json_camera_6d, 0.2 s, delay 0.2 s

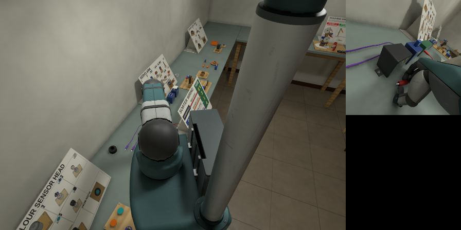R -131 180 1320, -16 70 70, 7 -69 72, 13, tips 17 24 106, 18 60 108, 7 43 74. Base. Camera 1043, 0 -72 -70
{"arm": {"position": [-0.131, 0.180, 1.320], "rotation": [-0.984, -0.168, -0.060, 0.075, -0.694, 0.716], "gripper": 0.013, "thumb": [0.017, 0.024, 0.106], "index": [0.018, 0.060, 0.108], "middle": [0.007, 0.043, 0.074]}, "base": [0.000, 0.000, 0.000]}

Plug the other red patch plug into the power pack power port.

{"arm": {"position": [-0.131, 0.182, 1.321], "rotation": [-0.984, -0.170, -0.061, 0.076, -0.693, 0.717], "gripper": 0.011, "thumb": [0.017, 0.022, 0.107], "index": [0.019, 0.052, 0.108], "middle": [0.007, 0.043, 0.074]}, "base": [0.000, 0.000, 0.000]}
